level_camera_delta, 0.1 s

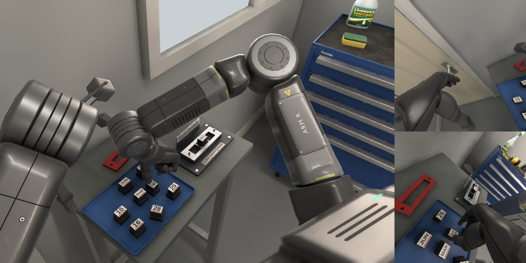R -74 601 469, -9 99 -13, 58 15 80, 14, tips 15 27 124, 15 67 126, 6 43 74, -10 41 66, -22 39 60. L -223 394 265, 0 100 0, 92 0 -38, 96, tips 15 12 123, 21 -106 124, 4 -106 125, -13 -107 122, -28 -104 102. Camera 662, 4 68 73, 100 -6 0

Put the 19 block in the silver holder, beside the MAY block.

R497502493497499502499t500500500i500500500m500500500r500500500l500500500 L500500500500500500500
